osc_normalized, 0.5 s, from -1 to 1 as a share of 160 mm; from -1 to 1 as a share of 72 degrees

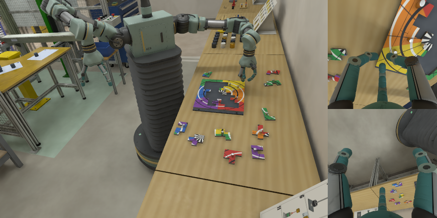R 361 -376 1081, 0 0 -100, 0 100 0, 142, tips 0 -82 147, 71 41 147, -71 41 147. L 456 424 893, 0 -1 -100, 22 -98 1, 22, tips 0 19 146, 17 -10 146, -16 -9 146. Base. Camera 1393 -356 1578, -77 21 -60, 34 93 -11

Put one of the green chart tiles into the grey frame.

[0.000, 0.000, 0.000, 0.000, 0.000, 0.000, -1.00, 0.000, 0.000, 0.000, 0.000, 0.000, 0.000, 0.000, 0.000, 0.000, 0.116, 0.779, -0.047, 0.004, 0.000, 0.686, 0.69, 0.000, 0.000, 0.000, 0.000, 0.000, 0.000, 0.000, 0.000, 0.000, 0.000, 0.000, 0.000]
